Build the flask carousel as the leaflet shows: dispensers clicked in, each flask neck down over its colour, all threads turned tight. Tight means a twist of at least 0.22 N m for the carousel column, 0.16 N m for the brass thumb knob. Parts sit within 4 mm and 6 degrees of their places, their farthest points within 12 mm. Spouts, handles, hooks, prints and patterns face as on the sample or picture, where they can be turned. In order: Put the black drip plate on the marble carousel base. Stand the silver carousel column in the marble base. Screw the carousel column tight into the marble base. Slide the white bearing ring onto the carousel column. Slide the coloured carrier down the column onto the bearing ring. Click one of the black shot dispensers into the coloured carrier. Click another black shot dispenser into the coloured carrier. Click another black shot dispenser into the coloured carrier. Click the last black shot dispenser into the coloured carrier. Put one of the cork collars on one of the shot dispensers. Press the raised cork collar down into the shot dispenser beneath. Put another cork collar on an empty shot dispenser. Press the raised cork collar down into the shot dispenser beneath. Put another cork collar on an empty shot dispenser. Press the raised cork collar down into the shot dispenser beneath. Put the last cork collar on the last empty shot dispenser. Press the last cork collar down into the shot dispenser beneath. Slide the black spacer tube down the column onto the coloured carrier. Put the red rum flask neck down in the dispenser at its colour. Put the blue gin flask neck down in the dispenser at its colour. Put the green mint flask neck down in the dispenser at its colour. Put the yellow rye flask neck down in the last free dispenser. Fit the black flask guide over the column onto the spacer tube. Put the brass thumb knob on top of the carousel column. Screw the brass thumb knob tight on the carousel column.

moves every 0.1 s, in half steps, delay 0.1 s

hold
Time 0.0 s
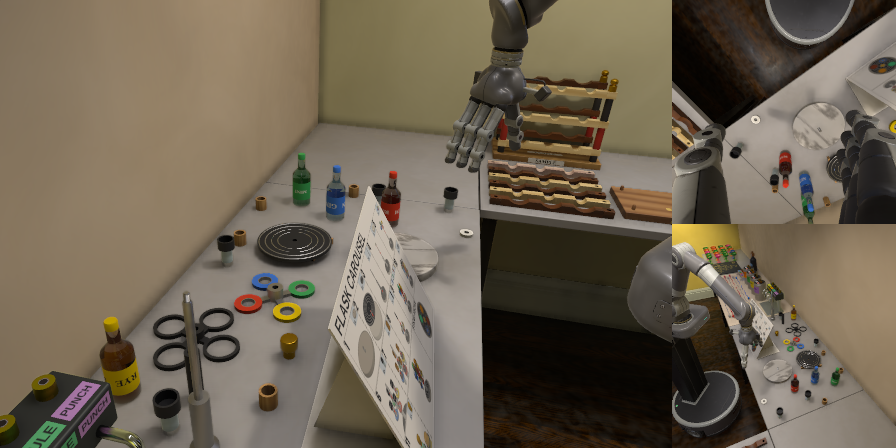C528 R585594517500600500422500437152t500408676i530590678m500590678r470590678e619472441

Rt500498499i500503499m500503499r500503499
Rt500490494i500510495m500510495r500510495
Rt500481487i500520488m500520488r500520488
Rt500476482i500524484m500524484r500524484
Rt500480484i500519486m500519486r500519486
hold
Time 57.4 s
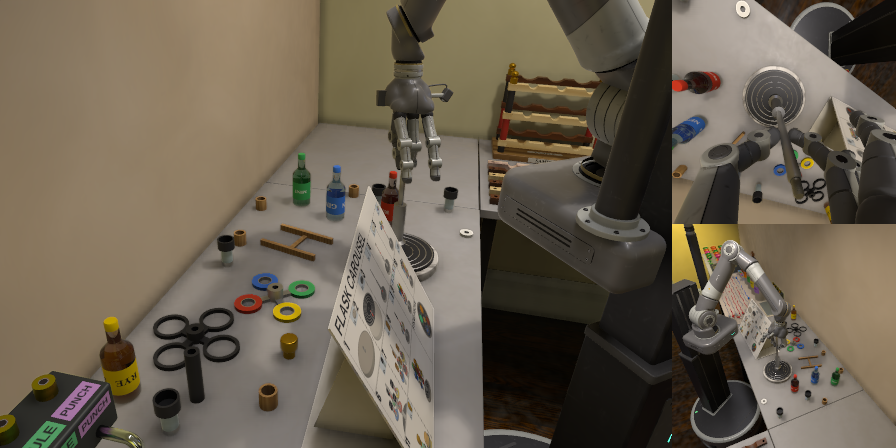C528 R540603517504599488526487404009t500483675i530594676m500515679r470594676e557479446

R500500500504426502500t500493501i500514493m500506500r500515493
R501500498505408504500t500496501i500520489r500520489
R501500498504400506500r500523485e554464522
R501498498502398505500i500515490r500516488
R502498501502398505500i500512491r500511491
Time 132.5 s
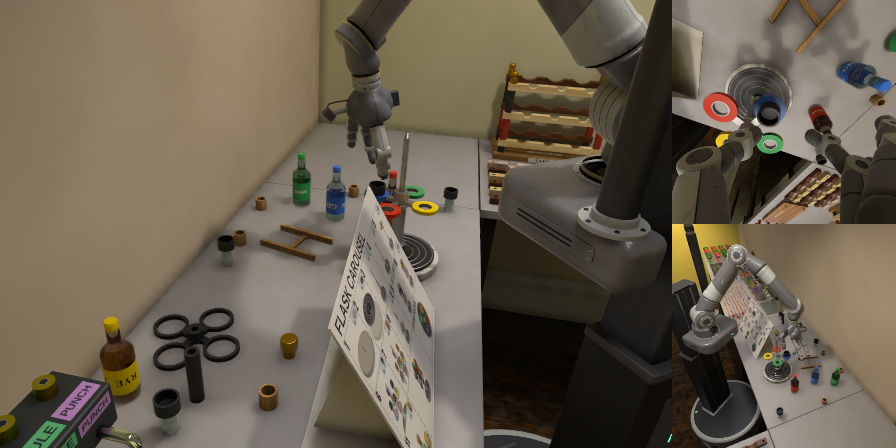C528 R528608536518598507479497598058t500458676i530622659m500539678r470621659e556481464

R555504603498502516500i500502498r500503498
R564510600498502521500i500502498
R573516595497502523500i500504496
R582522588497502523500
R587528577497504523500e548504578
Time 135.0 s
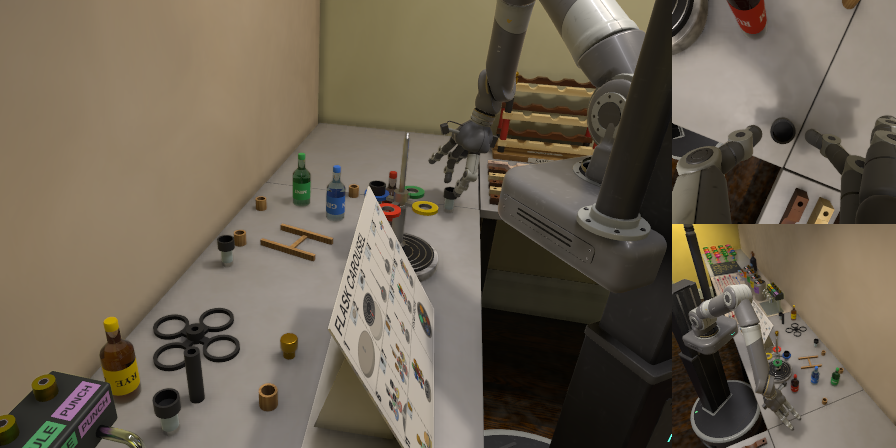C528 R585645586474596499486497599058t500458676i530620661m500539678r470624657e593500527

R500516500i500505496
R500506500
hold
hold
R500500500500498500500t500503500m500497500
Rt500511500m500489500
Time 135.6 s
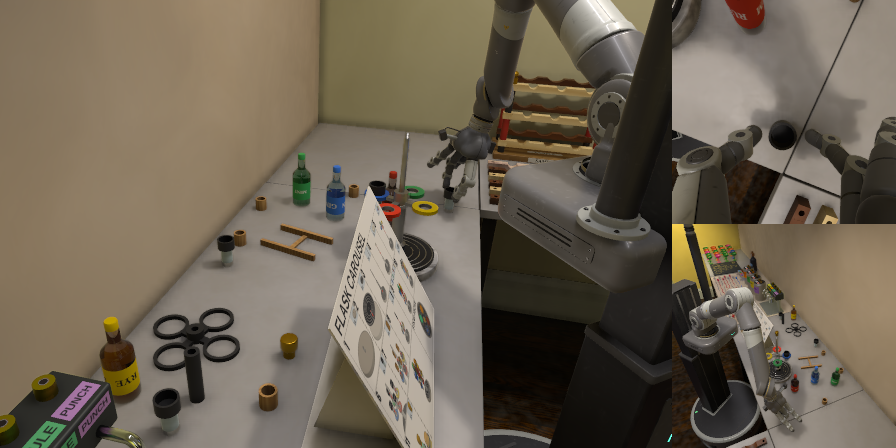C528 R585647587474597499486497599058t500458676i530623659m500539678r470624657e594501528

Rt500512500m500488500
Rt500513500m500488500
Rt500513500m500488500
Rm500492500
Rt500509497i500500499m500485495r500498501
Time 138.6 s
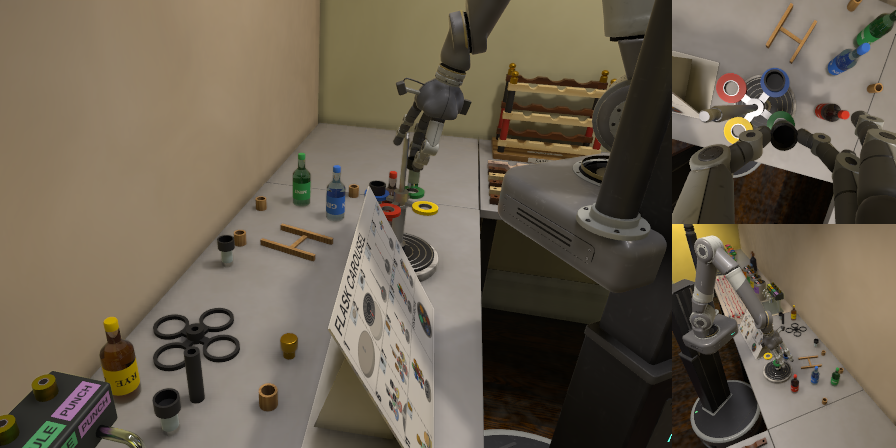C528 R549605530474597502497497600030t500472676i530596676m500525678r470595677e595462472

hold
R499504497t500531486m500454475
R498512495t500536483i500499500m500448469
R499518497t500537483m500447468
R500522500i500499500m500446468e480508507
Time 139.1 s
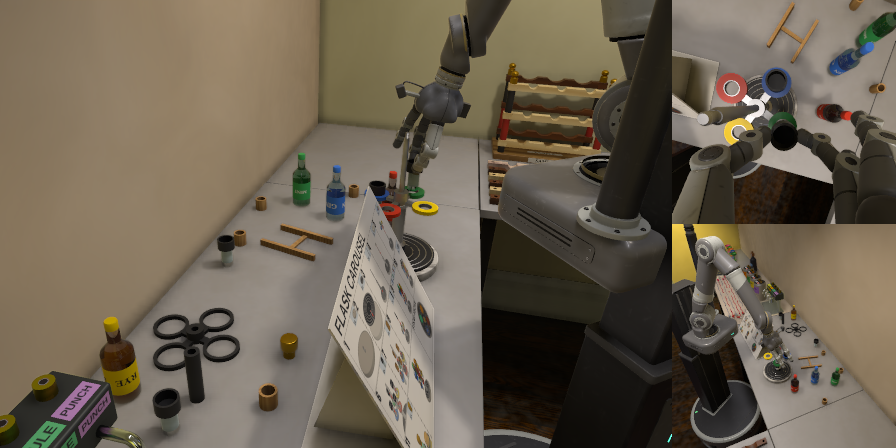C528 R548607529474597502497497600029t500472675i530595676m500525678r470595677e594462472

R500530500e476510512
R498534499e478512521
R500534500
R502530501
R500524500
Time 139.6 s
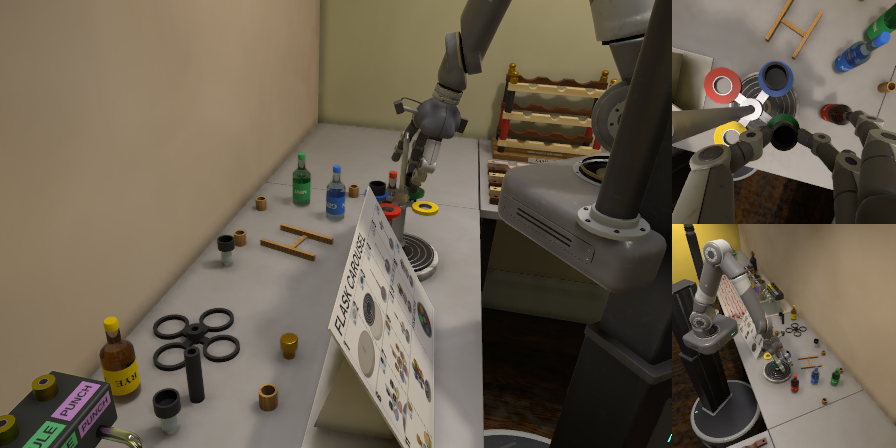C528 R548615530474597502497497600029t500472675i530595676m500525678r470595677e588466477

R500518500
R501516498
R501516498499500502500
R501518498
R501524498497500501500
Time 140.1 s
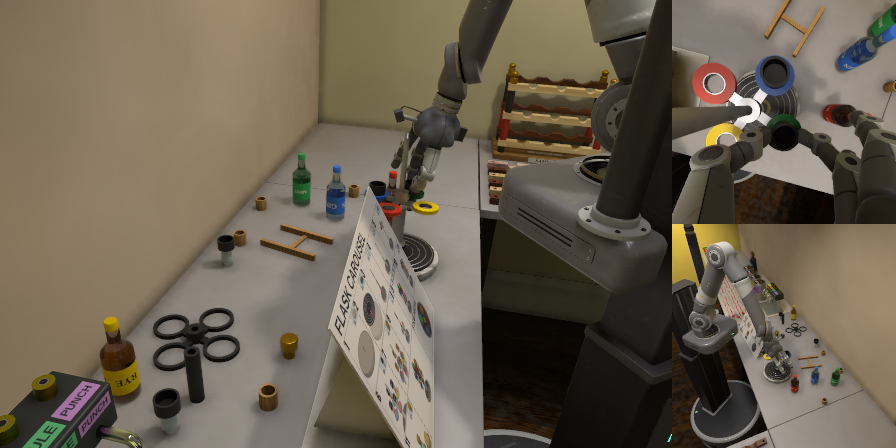C528 R548619530473596502497497600029t500473675i530595676m500526678r470595677e586468481

R499526497
R499530497
hold
hold
R499516497499500497500
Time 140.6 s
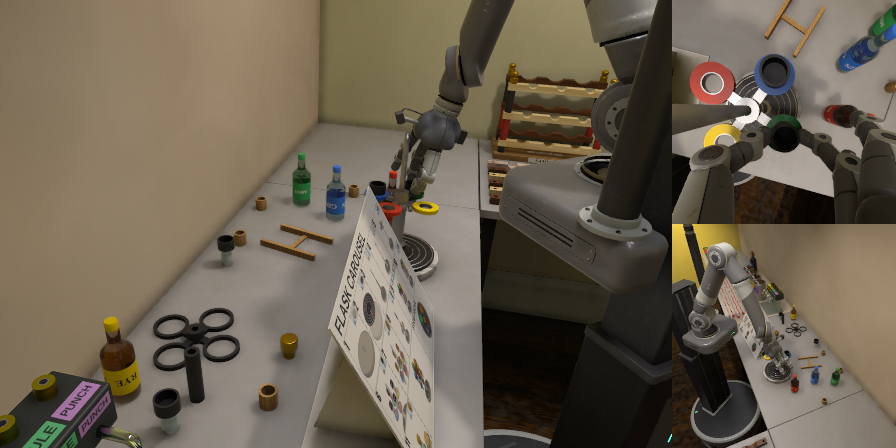C528 R549620530472596502497497600029t500474675i530595676m500526678r470595677e586468483

R499506497
R498498499502500496500
R500492500
R501492498
hold
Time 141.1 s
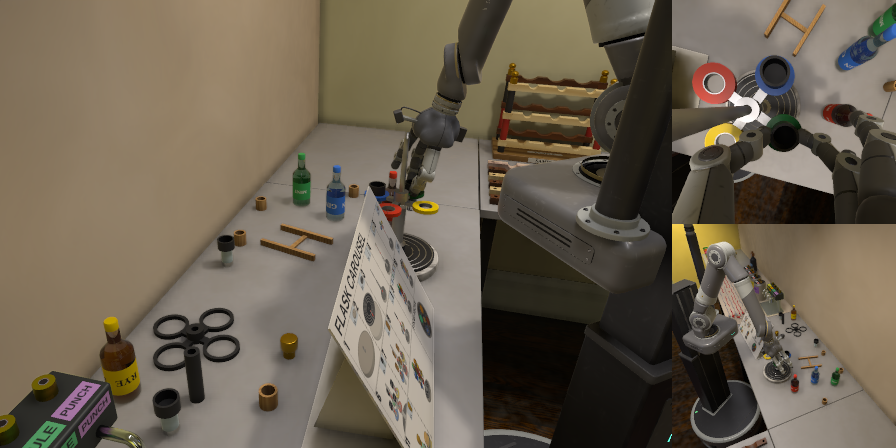C528 R549619530474596503497497600029t500473675i530595676m500526678r470595677e586468481

R500498500
hold
Rt500529488m500457479
Rt500510497m500484495
Rt500499500m500500501
R500498500500498500500t500498500m500501500
R500498500t500497500m500502500
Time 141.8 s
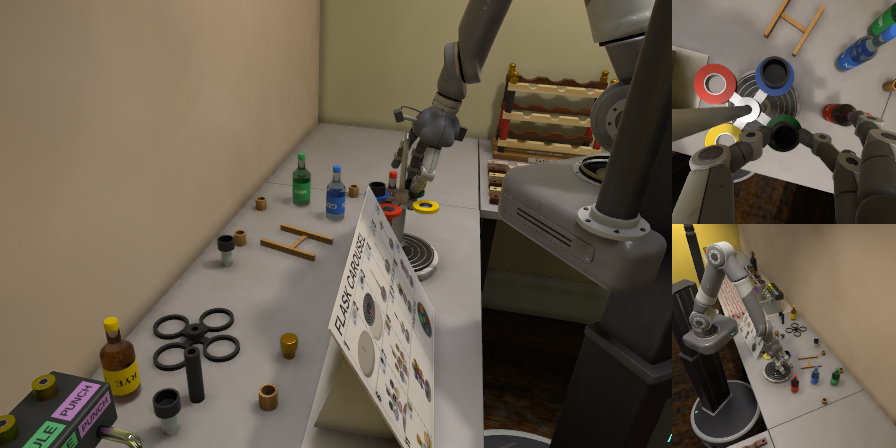C528 R549619530474597503497496600032t500472676i530595676m500527679r470595677e586468481

R503488499500500500500t500496499m500503499
R504472500500502500500t500487500i500515492m500512499r500514492
R506452500t500489500i500517491r500517491
R507442509501498498500i500517490m500508500r500519489
R498450532503490499500t500497500i500516489m500502500r500515489
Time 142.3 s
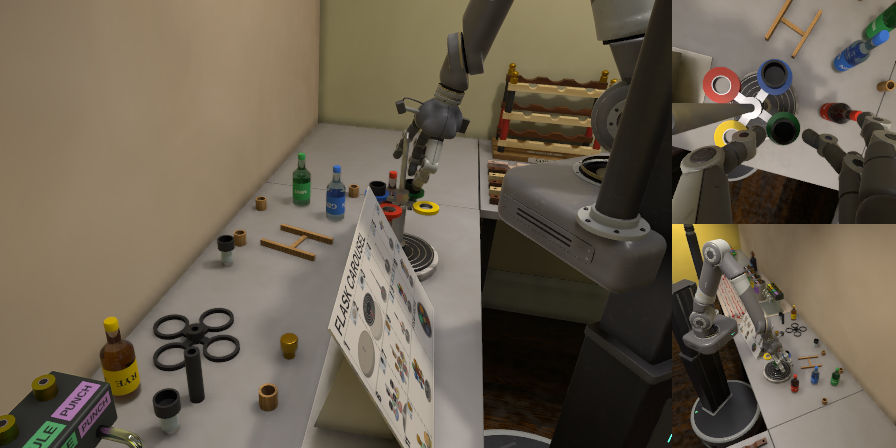C528 R550611530474596503497496600055t500460676i530608669m500539678r470609669e592464474

R481464555504480500500i500513490r500512490
R458484565508464497500i500509492
R436498560512452496500
R420502542516444498500i500505496r500502498
R412500524516440498500i500505496
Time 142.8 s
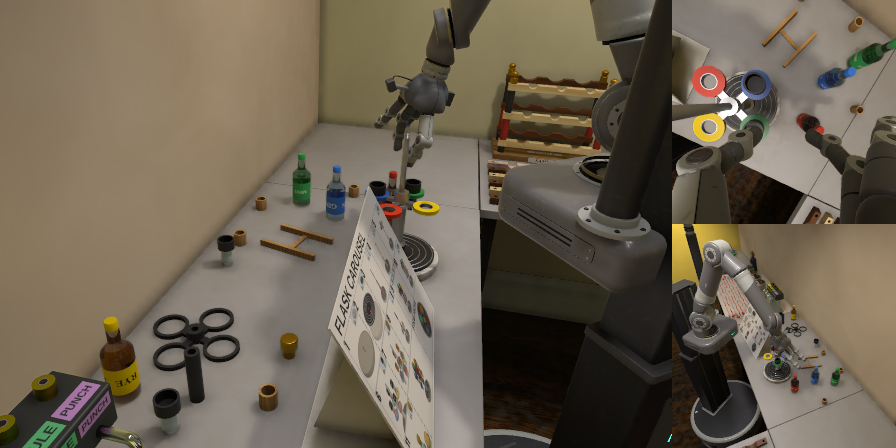C528 R539604544475597503466489593057t500459676i530619662m500540678r470623658e585468480

R408498507519438497500r500501499
R406498496518438499500e462518504
R407498483516440498500
R410496478516440498500
R412494472516438498500
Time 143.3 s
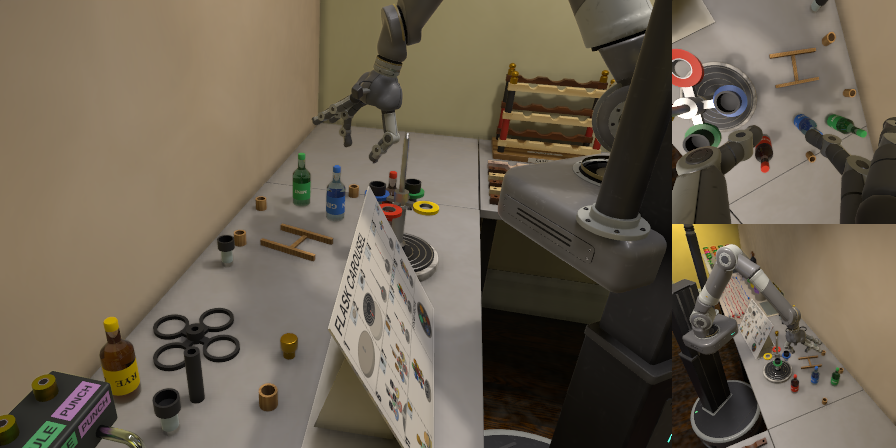C528 R516604545476597503423479560057t500459676i530624657m500540678r470624657e576472482

R414496468516440498500
R413498464516440498500
R415500460516438498500
R416500457514438497500
R419504455514440497500
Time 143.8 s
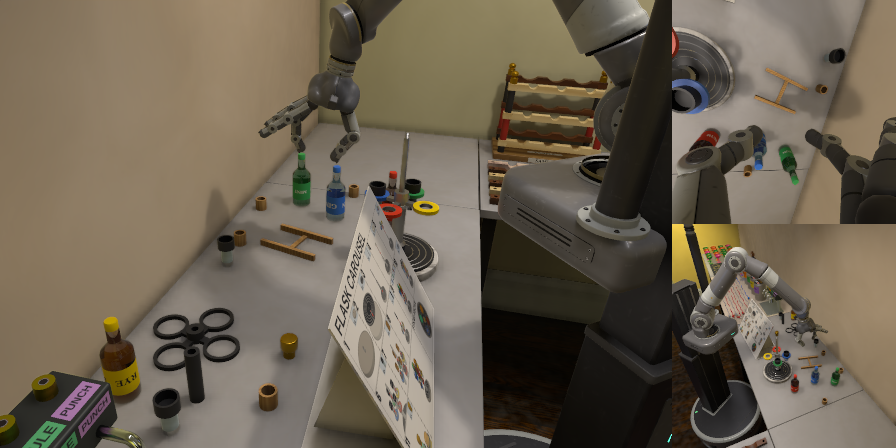C528 R491603535477597504403477501057t500459676i530624657m500540678r470624657e568477482

R420508454516440498500
R422512453514438497500
R424516453514438497500e459532494
R424522453513440499500
R426532450514440497500
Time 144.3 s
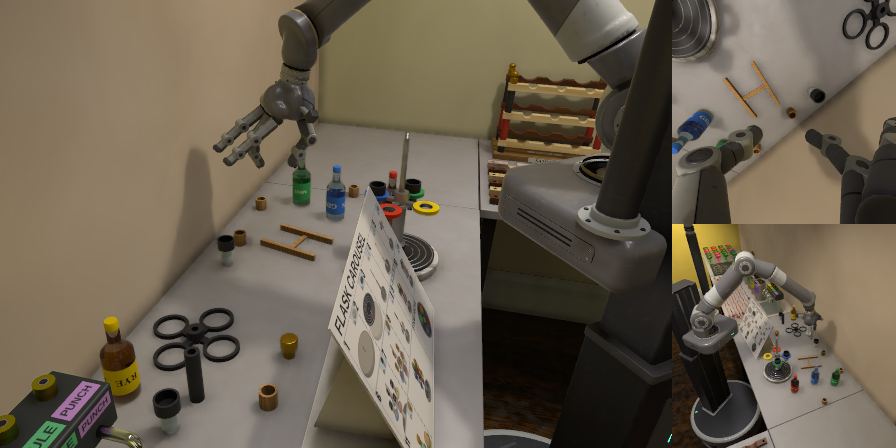C528 R467607521479598504423486438057t500459676i530624657m500540678r470624657e555487481

R430544454514440497500
R433562457512446498500
R438578461509456499500
R453586472506472500500
R468582482
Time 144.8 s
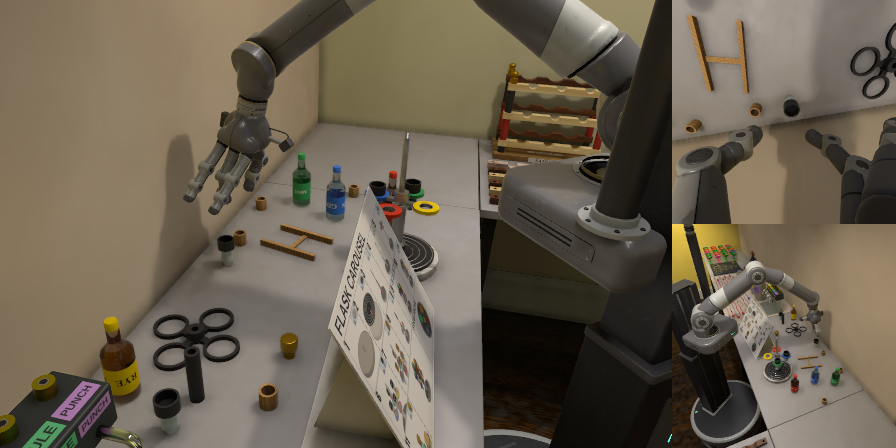C528 R450621510480598504460496409057t500459676i530624657m500540678r470624657e543501482

R484560496501498503500
R496538500
R499518502
hold
hold
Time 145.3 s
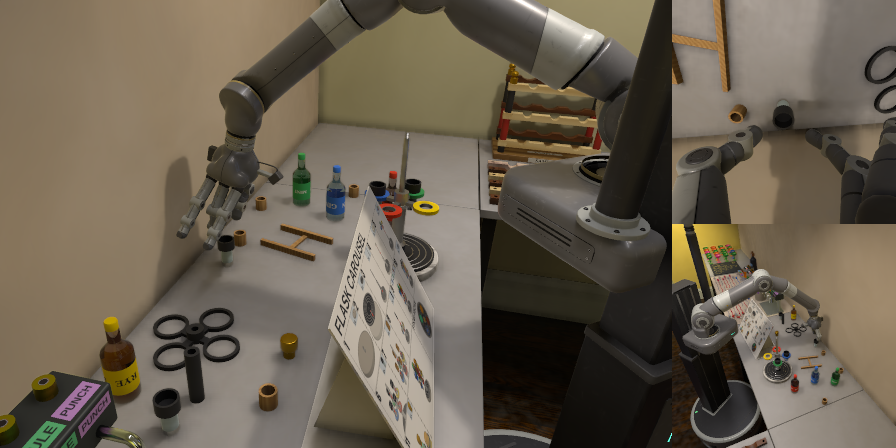C528 R445636508479598504465497406057t500459676i530624657m500540678r470624657e537512482

hold
hold
R500510500
R498524499
R496538498498502499500
R496542500
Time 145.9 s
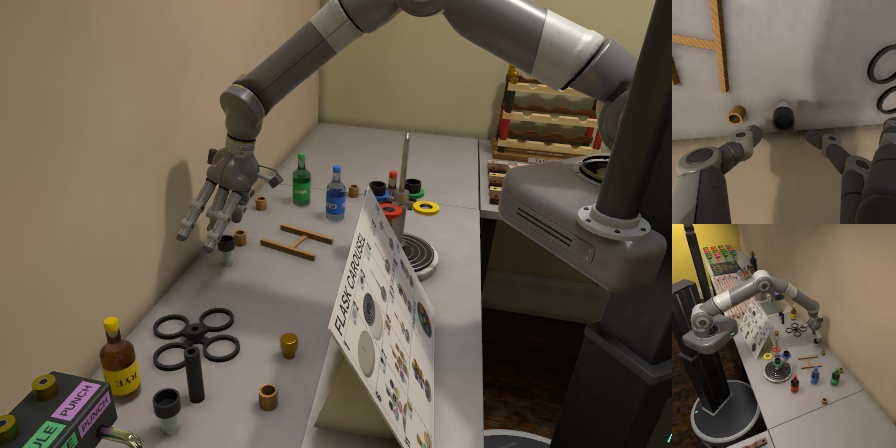C528 R445638508479598504465497406057t500459676i530624657m500540678r470624657e537513483

R497536501
R497526501
R497514501
hold
hold
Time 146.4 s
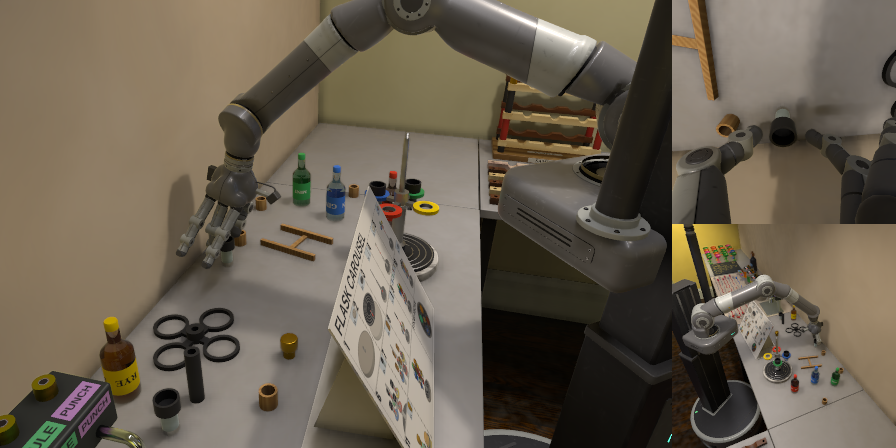C528 R443647508480598504464496407057t500459676i530624657m500540678r470624657e534520484

hold
Rt500508500m500492500
R500500500500498500500t500512500m500488500
Rm500488500
Rt500511500m500488500
Rt500511500m500488500
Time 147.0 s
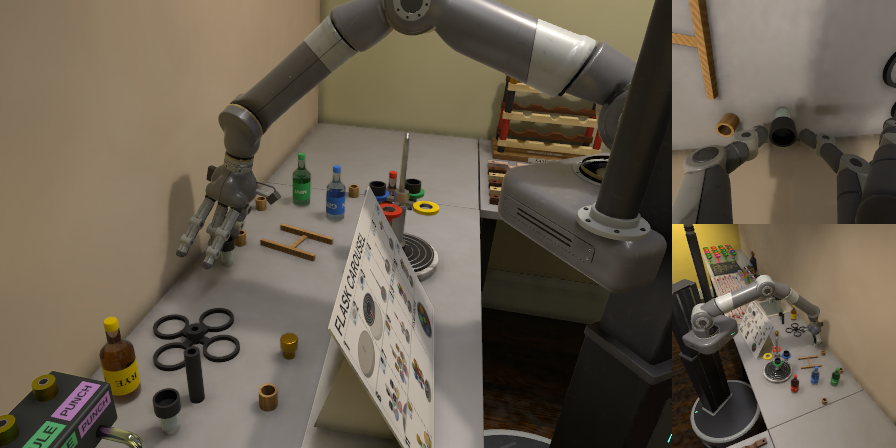C528 R443647508479598504465496406038t500468676i530624657m500529678r470624657e534520484

Rt500503499m500493498r500500501
Rt500512495i500497503m500478491r500495505
Rt500522490i500493506m500464482r500493506
Rt500526489i500492506m500462481r500491508
Rt500527489i500492506m500461481r500492506
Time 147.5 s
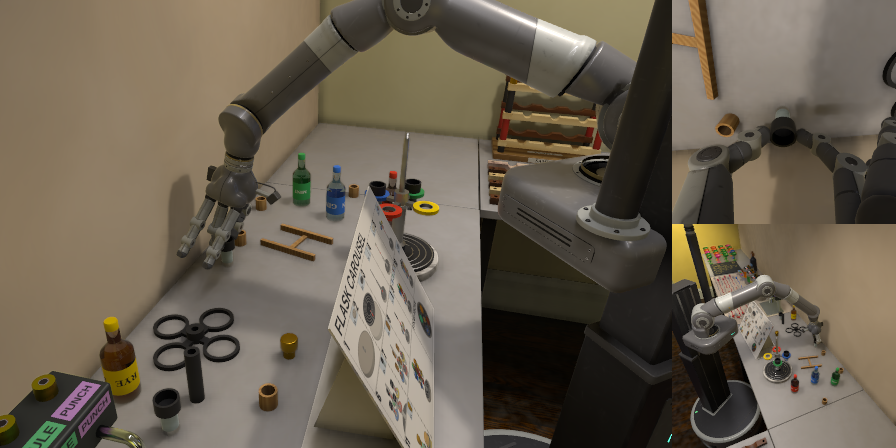C528 R444647508479598504465496406031t500471676i530622660m500525678r470621661e534520484

R500492500i500492506r500492506
R500480500t500526490i500492505r500492506
R506464500i500492505r500492505
R514452504i500492505r500495503e515460491
R530438510500502500500i500492505
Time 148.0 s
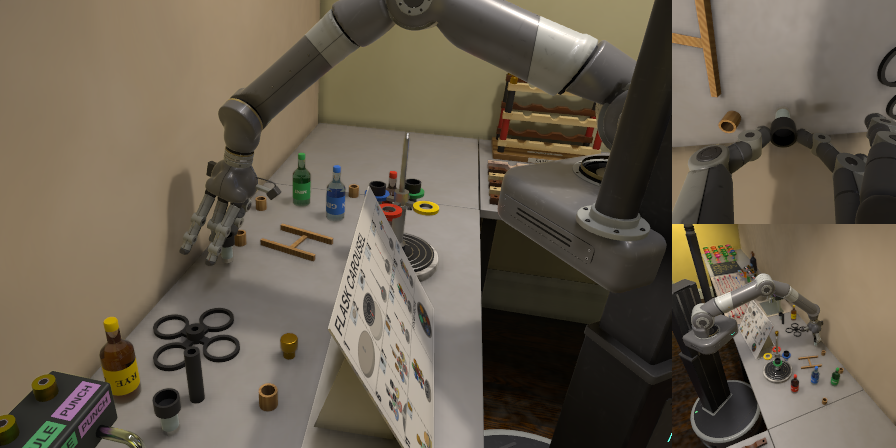C528 R444641508479598504465496406031t500471675i530607670m500525678r470607671e536514483

R552426515501504498500i500492505r500496502
R570416518499514497500
R581414519497532497500i500496502r500495502
R587416515496546494500i500498500r500495502
R590420512496556494500i500499500r500495502
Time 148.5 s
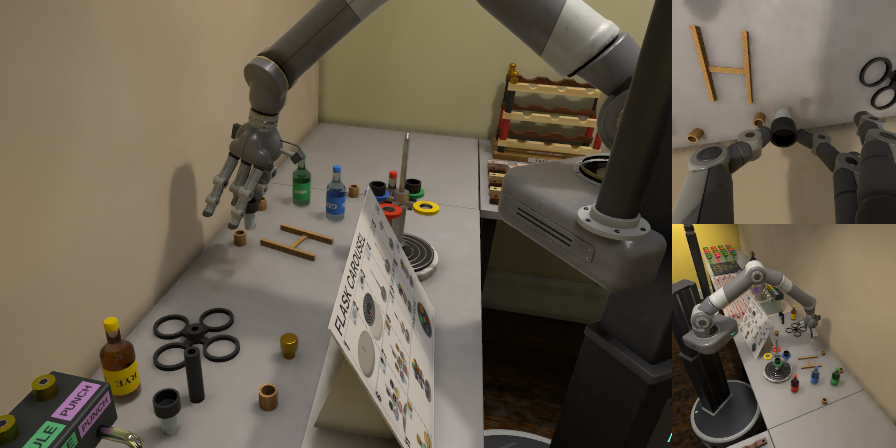C528 R459622512480598506453496412031t500471675i530599675m500525678r470602673e547496481

R596424509498562495500i500498501r500495502
R604430506498562495500
R608436501498562495500
R609442498500564496500
R612454492502562496500
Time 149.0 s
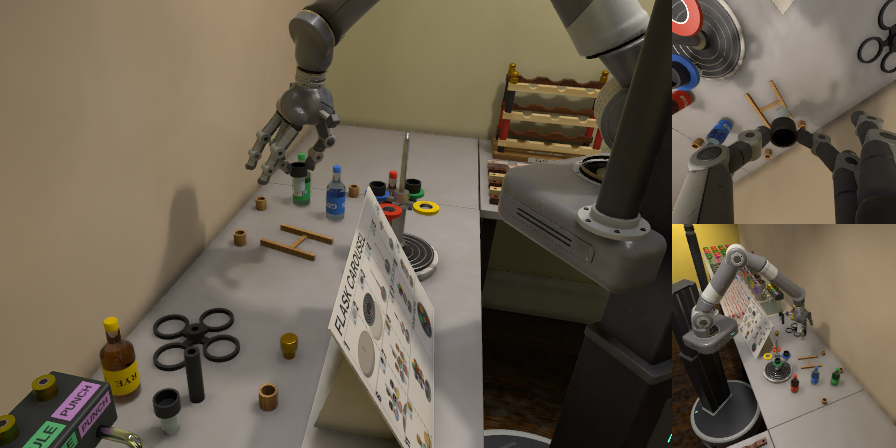C528 R490600514489599513410496456031t500471675i530596676m500525678r470595676e569472466

R616464486503562497500
R617478479503560497500
R611492473505556498500
R598508472505546498500
R581522471503532499500
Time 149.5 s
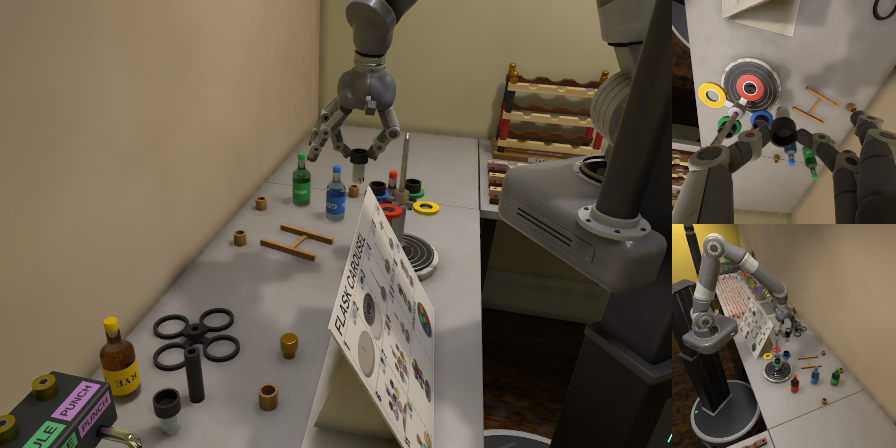C528 R518594510497598519400496506031t500471675i530596676m500525678r470595676e586463458

R558530476501518498500
R530534484501508498500
R512534492e477508493
R503532497
R503522499
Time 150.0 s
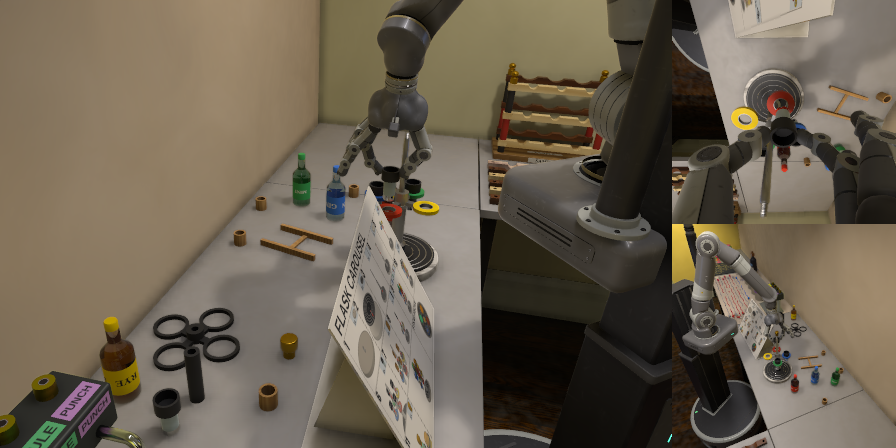C528 R532603504500598521403496522031t500471675i530596676m500525678r470595676e588462455

R502510501
hold
hold
R501504498t500531487m500455477
R502510496503500499500t500535484m500449471
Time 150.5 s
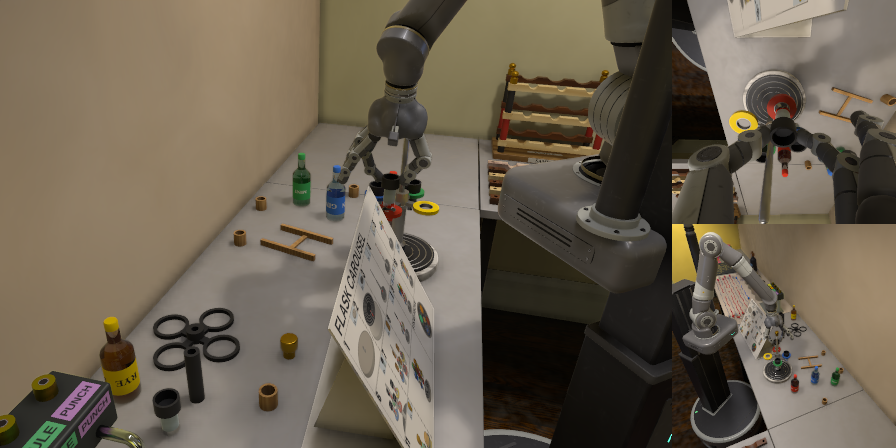C528 R532605504501598521403496522031t500471675i530596676m500525678r470595676e586463455

R502518496t500536483i500499500m500448469
R501524498
R500532500
R499534502
R500532500
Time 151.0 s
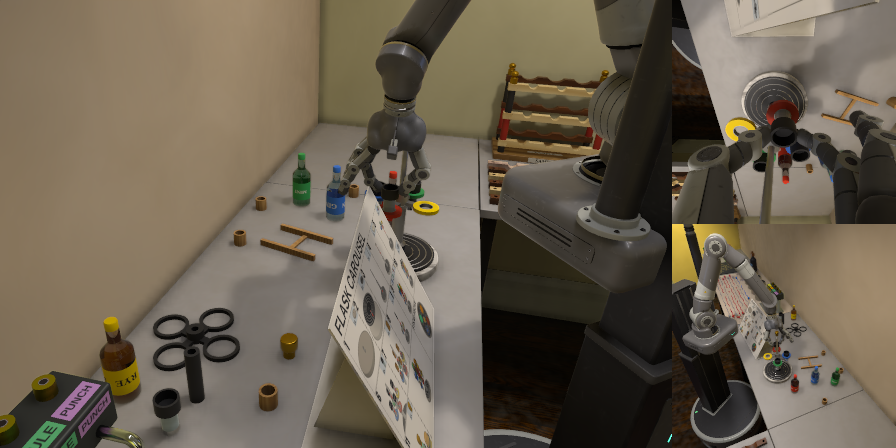C528 R532613504501598522403496522030t500472675i530594676m500525678r470595676e579466455

R500528500
R502522501
R502518501
R500516500
R500516500503500499500
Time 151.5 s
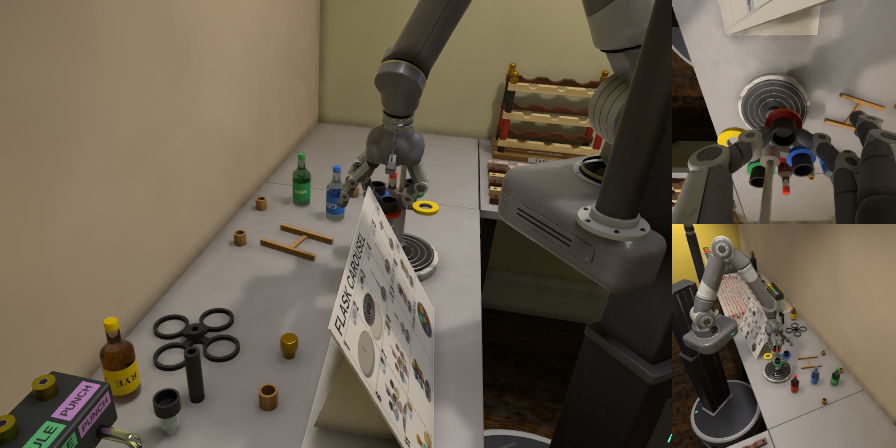C528 R532619504501598522403496522030t500472675i530594676m500526677r470595676e574468456

R500518500
R500524500
R499528502
R499530502501500498500
hold
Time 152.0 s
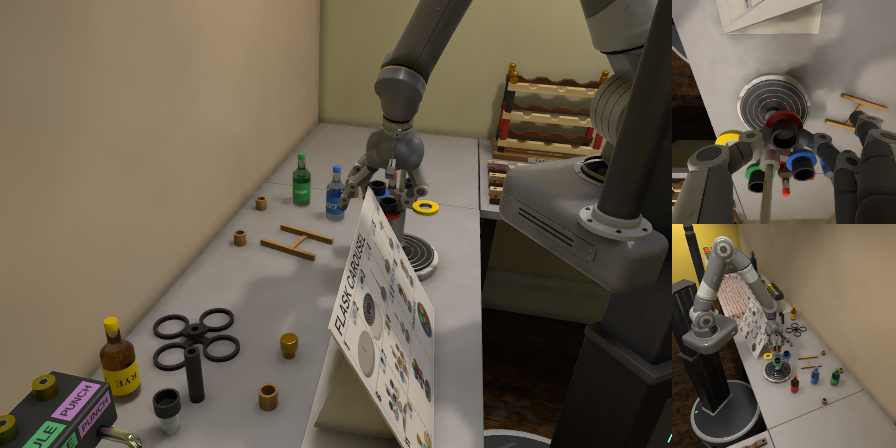C528 R532620504502597523402496522029t500473674i530594676m500526677r470595676e572469455

hold
R502514501498500499500
R502504501
R502496501496500500500
R503490499
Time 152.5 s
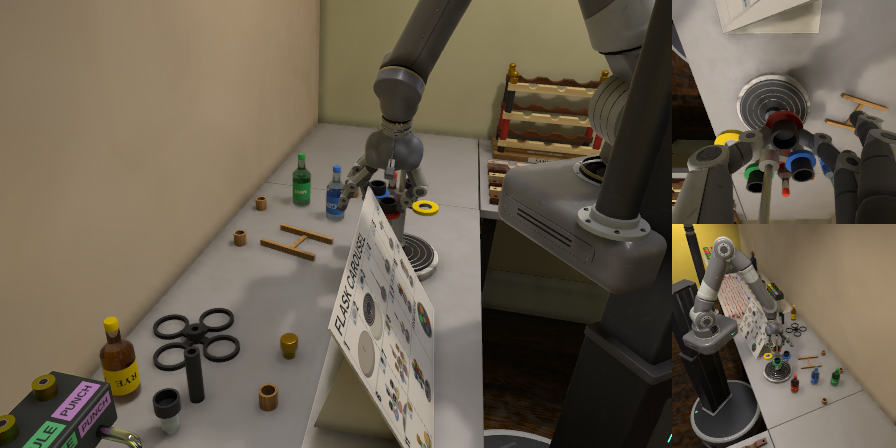C528 R532620504501597522403496522030t500473674i530594676m500526677r470595676e573469456

hold
R501496498
R498498499500500500500
hold
R501498498
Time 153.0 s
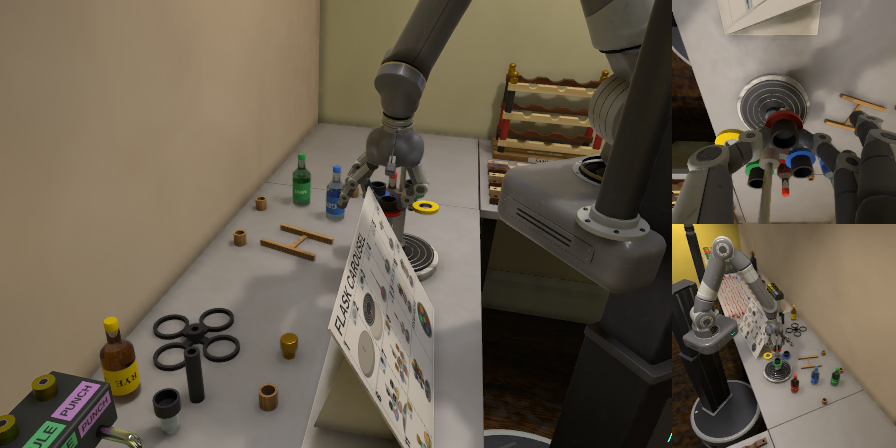C528 R532619504501598522402496522030t500473674i530594676m500526677r470595676e574468456

Rt500527490m500458480
Rt500509497m500484495
Rt500499500m500501500
Rt500498500m500502500
R500498500t500497500m500502500
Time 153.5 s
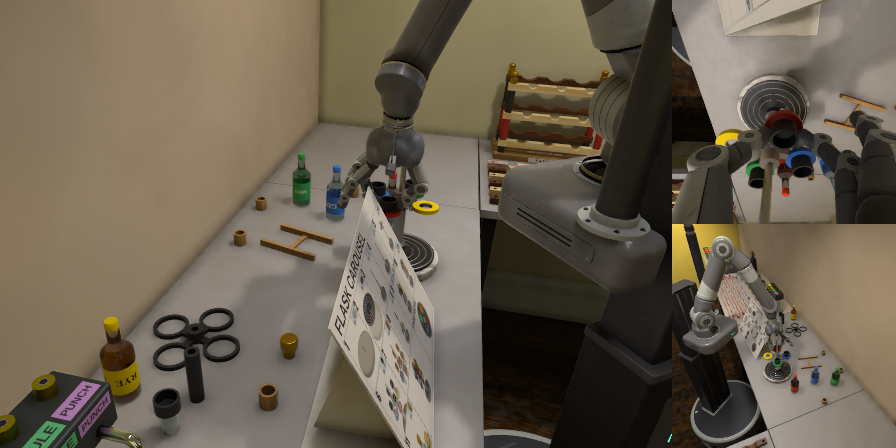C528 R532619504501598522402496522034t500471675i530594676m500528678r470595676e574468456

R501486498t500497500m500503500
R499472497t500488501i500515492m500511500r500514493
R495454496i500520489m500510500r500517491
R487442495t500492501i500520488r500516490
R457438495i500516489r500516489
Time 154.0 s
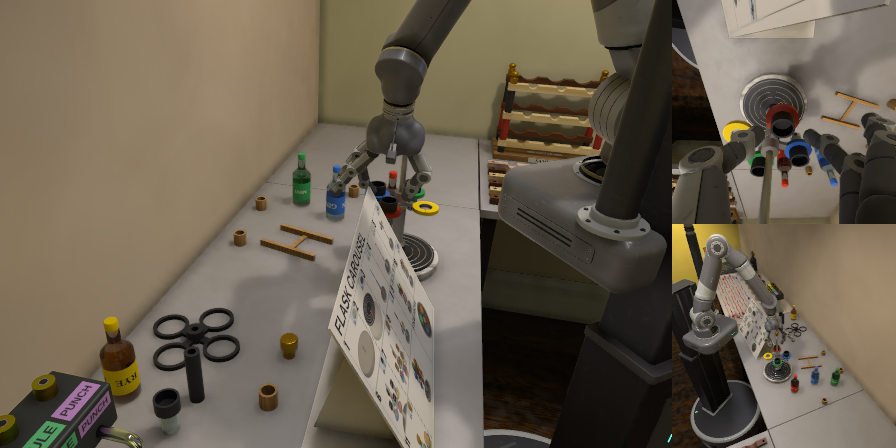C528 R531609503501598522402496522055t500460676i530613667m500539678r470610668e582464455

R422442494498502499500i500511491r500513490
R397452487497512501500i500507494r500509493
R388466482495524502500r500503497e445524486
R390476474491538505500i500502498r500504496
R394482464488550508500
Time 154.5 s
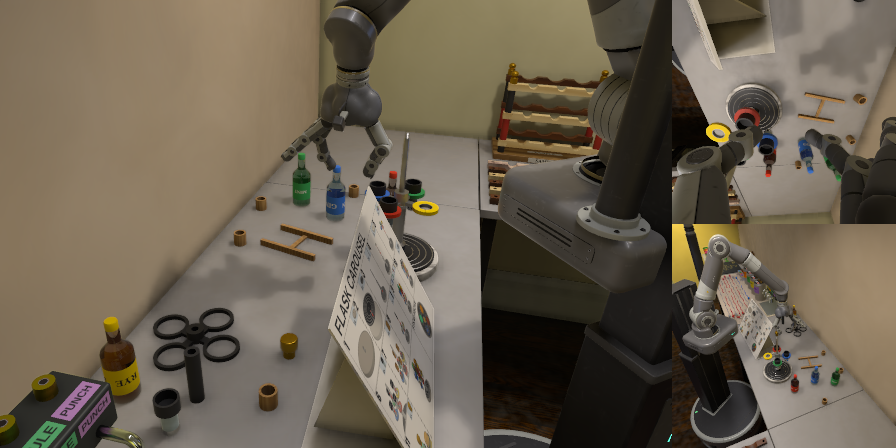C528 R504597498503598517408495540057t500459676i530624658m500539678r470621660e573469452

R398486458486558507500r500505496
R403490451487562505500r500503497
R409496443487562505500r500503497
R416500437486560503500r500501499
R422502433487560501500
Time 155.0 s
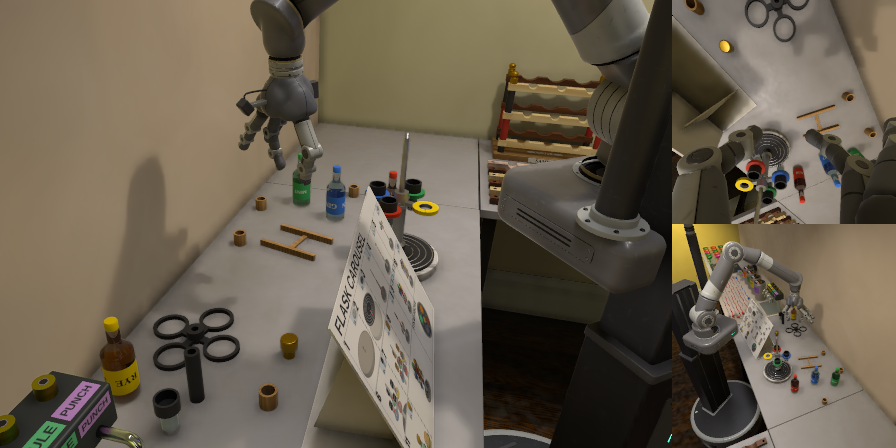C528 R477595483505600503446501584057t500459676i530624657m500540678r470624657e556480449

R424506427487562499500
R429510421488562497500e451552471
R435514417487560495500
R444516412487560495500
R448518411488562493500
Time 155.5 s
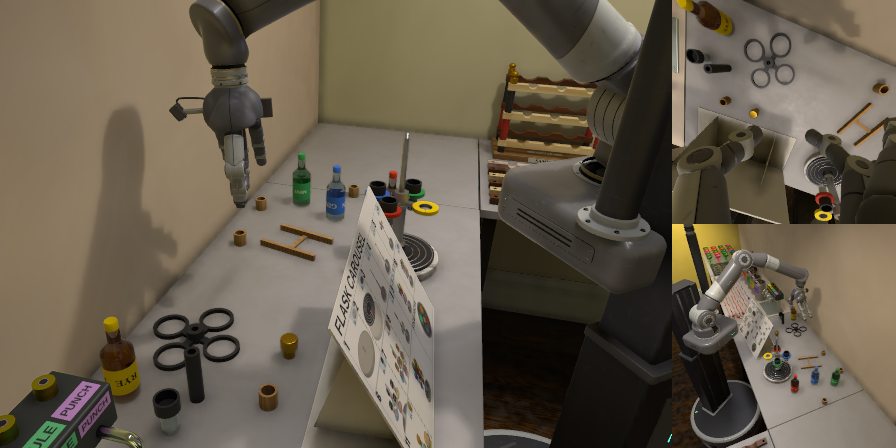C528 R458598460507599487504512599057t500459676i530624657m500540678r470625657e542495442

R453520409488562488500
R457526404488560486500
R464530405488560486500
R470532405489560485500
R474536407490558483500
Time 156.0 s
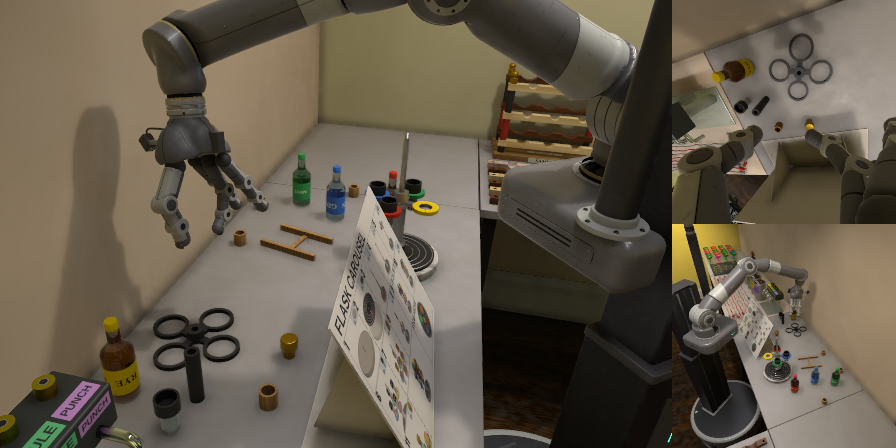C528 R447605433509596473560517578057t500459676i530624657m500540678r470625657e534510434

R476544406489558480500
R483550406490558478500
R487554410490558478500
R492562414490552478500
R495570422491544479500
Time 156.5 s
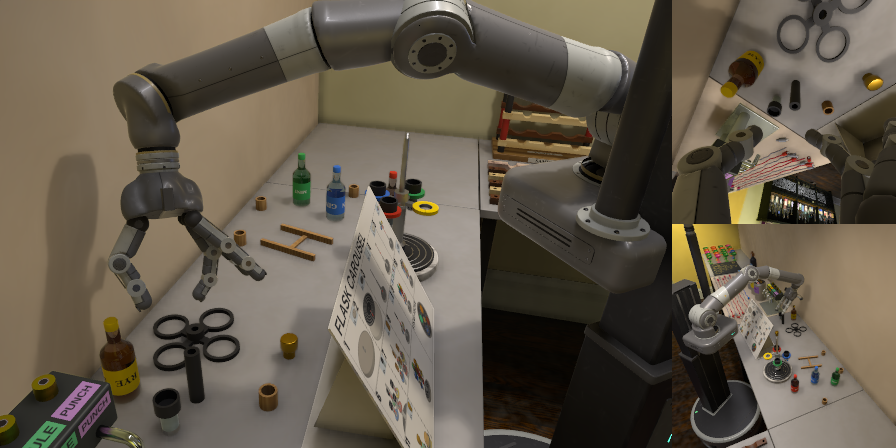C528 R443617409511591460592506538057t500459676i530624657m500540678r470625657e530523428

R497574438495532487500
R501570455496520494500
R504552474497510497500e498534484
R502534490
R499516497
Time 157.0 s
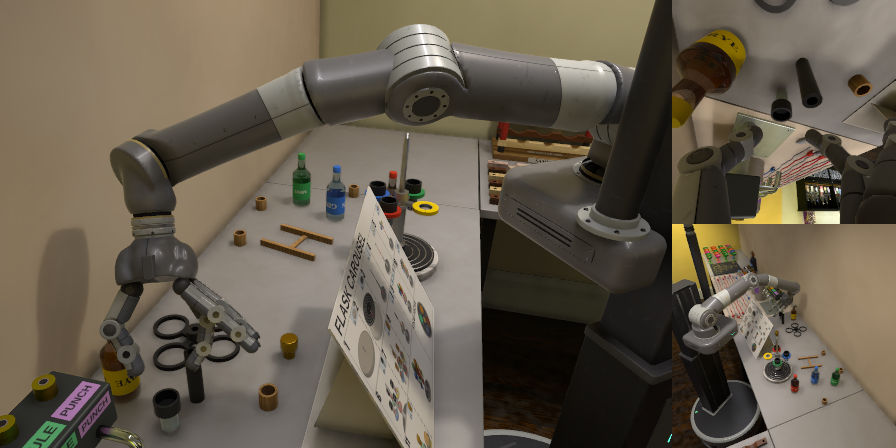C528 R443635396511588454599496517057t500459676i530624657m500540678r470625657e527537423

R500504500
hold
hold
R502510496
R501524492
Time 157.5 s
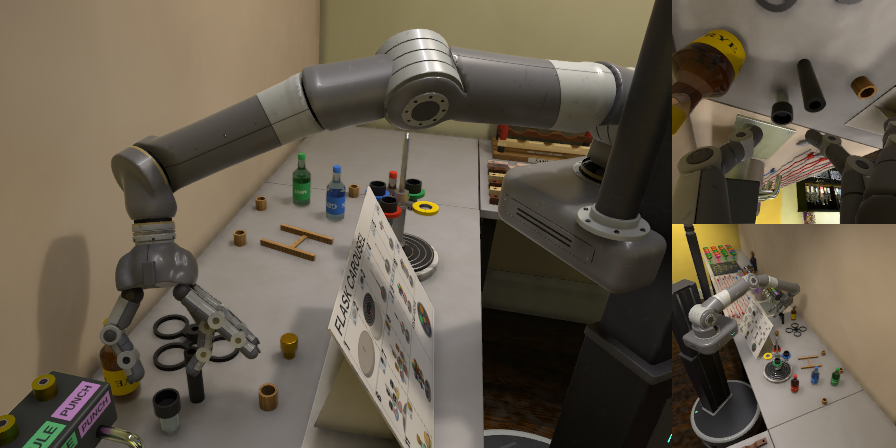C528 R443636395511588454598497517057t500459676i530624657m500540678r470625657e527539423

R500536489
R502542490
R502536490
R501526492
R502512496
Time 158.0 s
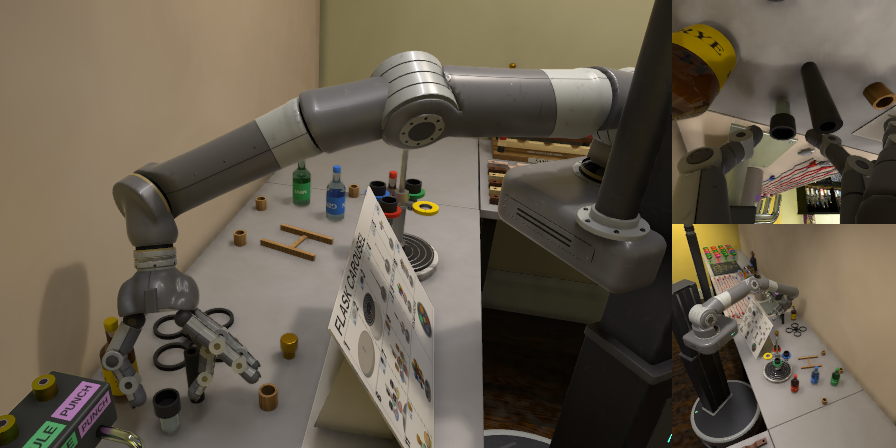C528 R443646392511588454598497517057t500459676i530624657m500540678r470625657e526545423

R502504501
hold
hold
Rt500504500m500496500
R500500500t500512500m500488500
Rt500512500m500488500
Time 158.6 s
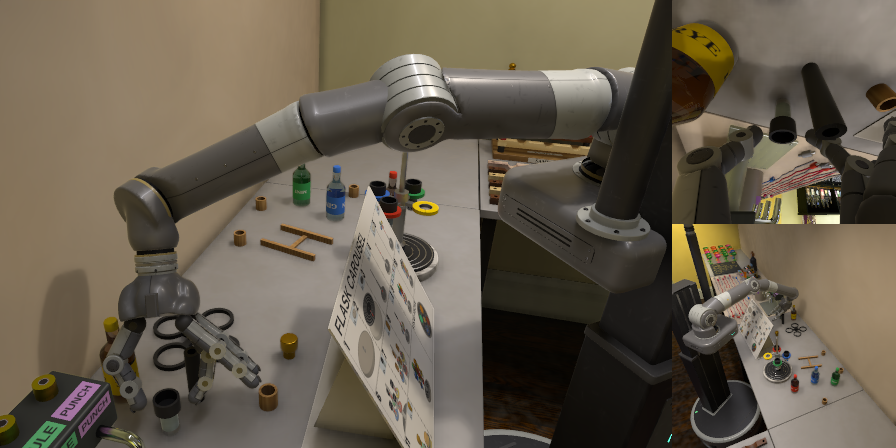C528 R443647392511588454598497517056t500459676i530624657m500539678r470625657e526546423

Rt500512500m500488500
Rt500512500m500488500
Rt500501500m500499500
Rt500509497i500497503m500484494r500496503
Rt500518492i500493506m500469486r500493506
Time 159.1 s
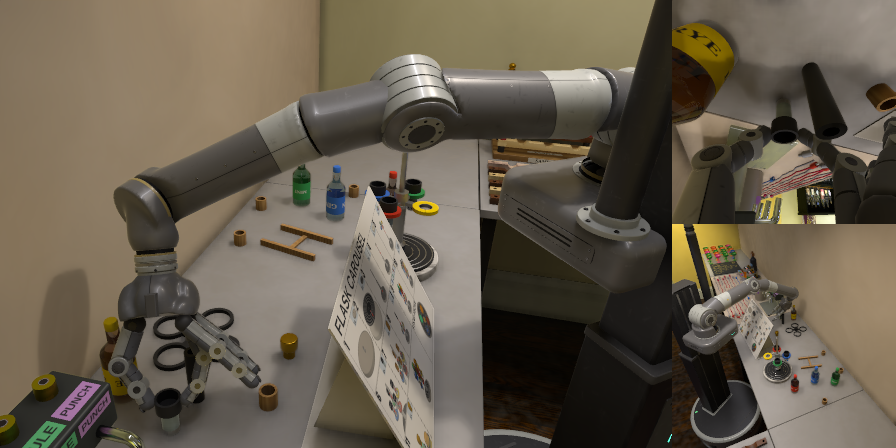C528 R443647392511588454598497517033t500471677i530624657m500528679r470625657e526546423

Rt500526488i500493506m500460480r500493506
Rt500525489i500492506m500462481r500492506
R500492500t500526489i500492506m500460481r500492506
R500478500t500526490i500492506r500492506
R501460503i500492505r500492505
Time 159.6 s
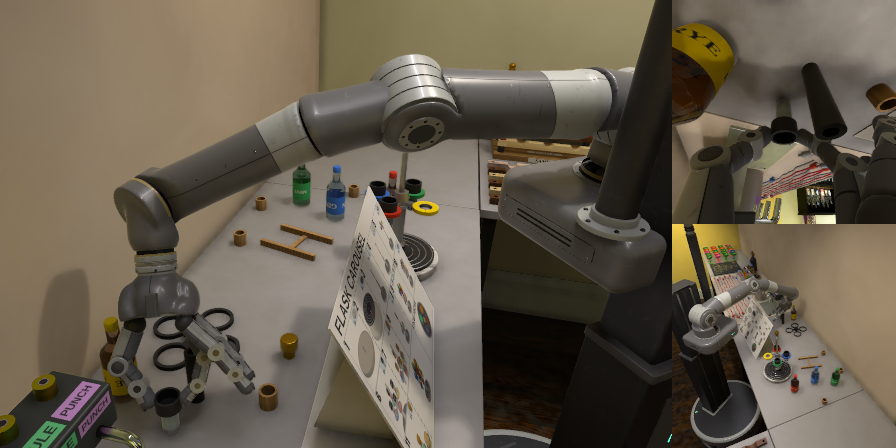C528 R443646392511588454598497517030t500473675i530613666m500526678r470613666e526545423

R504442506i500492505r500492505
R507422514i500492505r500492505
R514404528i500492505r500492505
R522392542
R529390555
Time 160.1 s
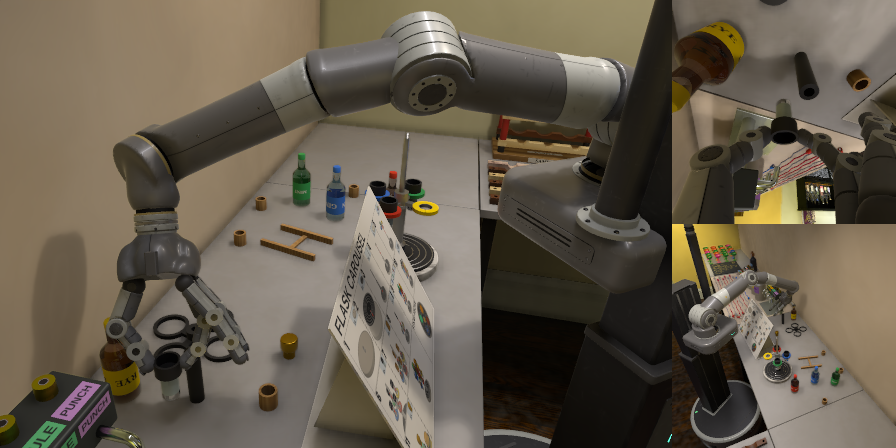C528 R445626397510588454599498517030t500473675i530601674m500526678r470601674e531525422

R532394563
R534400568e531424515
R537404572
R541406573
R544408577
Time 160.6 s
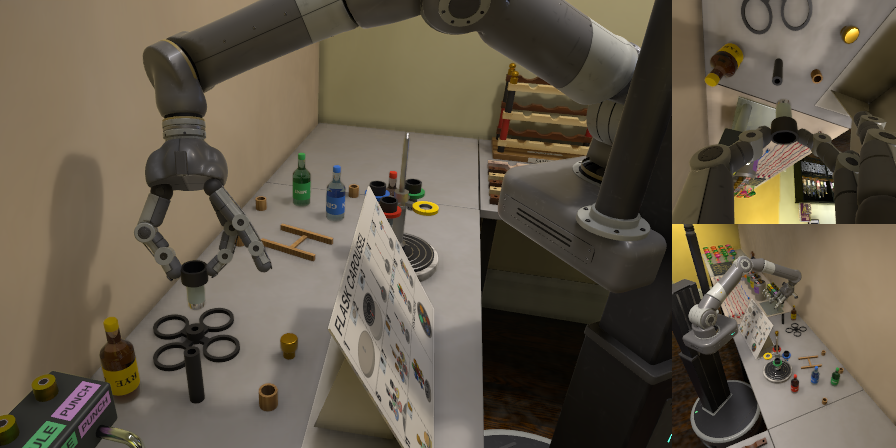C528 R453600413510588454599498517030t500473675i530599675m500526678r470599675e538506426

R545410579
R545412579
R547416580
R548416583
R550418584
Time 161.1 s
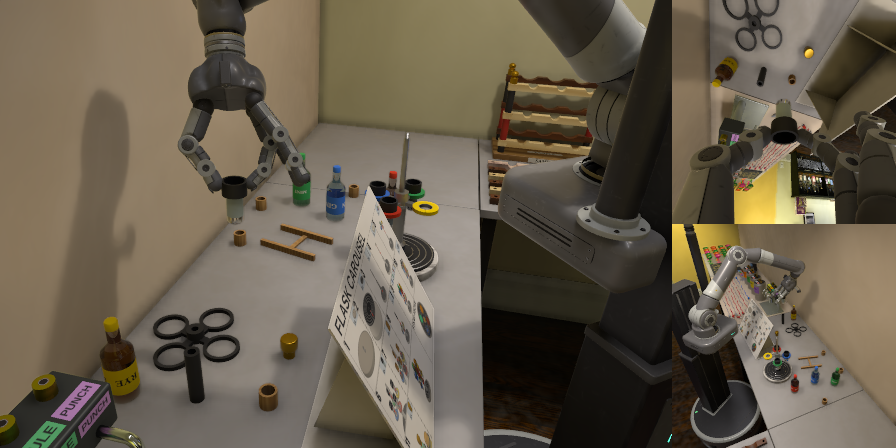C528 R467573436510588454599498517030t500473675i530599675m500526678r470599675e552485437

R552420584
R553422585
R555424586
R557426587
R560428586501502498500
